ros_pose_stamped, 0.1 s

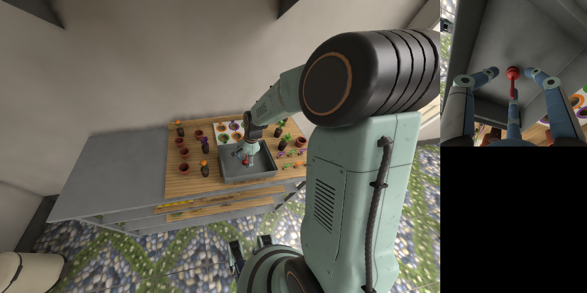R 419 9 60, 0 0 -100, 100 0 0, 49, tips 0 -37 149, 27 15 152, -25 14 152. Base. Camera 48 198 668, 60 -10 -79, -16 -99 0
pose: {position: {x: 0.4186, y: 0.0092, z: 0.0599}, orientation: {x: 0.707, y: 0.707, z: 0.001, w: 0.001}}
gripper: {position: 0.0489}
thumb: {thumb_x: 0.0000, thumb_y: -0.0375, thumb_z: 0.1488}
index: {index_x: 0.0268, index_y: 0.0152, index_z: 0.1524}
middle: {middle_x: -0.0252, middle_y: 0.0144, middle_z: 0.1521}
base: {forward: 0.0000, left: 0.0000, turn_left: 0.000}

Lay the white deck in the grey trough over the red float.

pose: {position: {x: 0.4186, y: 0.0092, z: 0.0644}, orientation: {x: 0.707, y: 0.707, z: 0.001, w: 0.001}}
gripper: {position: 0.0648}
thumb: {thumb_x: 0.0000, thumb_y: -0.0460, thumb_z: 0.1489}
index: {index_x: 0.0348, index_y: 0.0202, index_z: 0.1534}
middle: {middle_x: -0.0332, middle_y: 0.0189, middle_z: 0.1531}
base: {forward: -0.0001, left: -0.0001, turn_left: 0.000}
